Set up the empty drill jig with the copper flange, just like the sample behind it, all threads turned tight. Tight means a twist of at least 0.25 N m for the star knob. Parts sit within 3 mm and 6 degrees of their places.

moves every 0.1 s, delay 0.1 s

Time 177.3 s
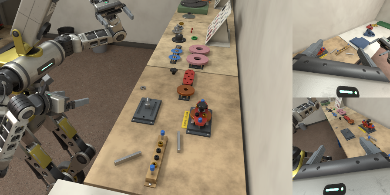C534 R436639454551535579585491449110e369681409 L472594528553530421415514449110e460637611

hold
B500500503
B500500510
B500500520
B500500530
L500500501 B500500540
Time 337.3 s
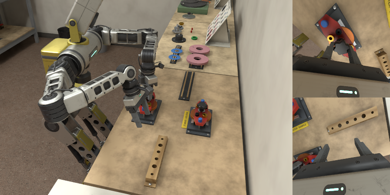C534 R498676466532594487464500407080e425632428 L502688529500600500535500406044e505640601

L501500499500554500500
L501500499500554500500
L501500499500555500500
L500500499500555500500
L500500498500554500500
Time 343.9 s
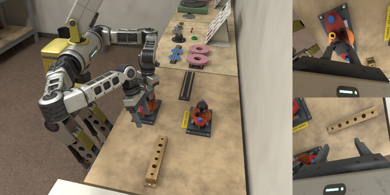C534 R498676466532594487464500407080e425632428 L502689529500600500569500428043e505639601

L500500500500509500500
L500500500500524500500
L501500500500537500500
L501500499500547500500
L501500499500552500500
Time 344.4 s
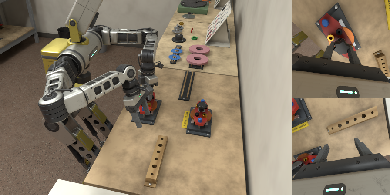C534 R498676466532594487464500407080e425632428 L502689529500600500542500409043e505639601

L501500499500554500500
L501500499500555500500
L501500499500555500500
L501500498500554500500
L501500498500554500500
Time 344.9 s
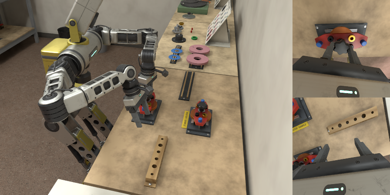C534 R498676466532594487464500407080e425632428 L502689530500600500444500417043e505640602

L500500498500555500500
L500500498500555500500
L500500498500555500500
L500500498500555500500
L499500498500554500500
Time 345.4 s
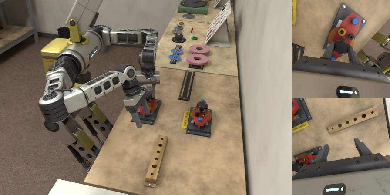C534 R498676466532594487464500407080e425632428 L502689530500600500400500507043e505640601

L499500498500554500500
L499500498500555500500
L499500498499555500500
L499500498499555500500
L499500498499555500500
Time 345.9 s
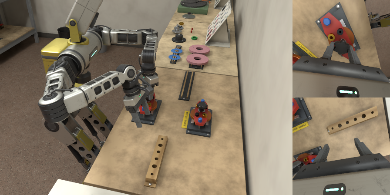C534 R498676466532594487464500407080e425632428 L503689530500600500455500589043e505640601

L498500498499551500500
L498500499500543500500
L498500499500532500500
L498500499500519500500
L499500499500515500500
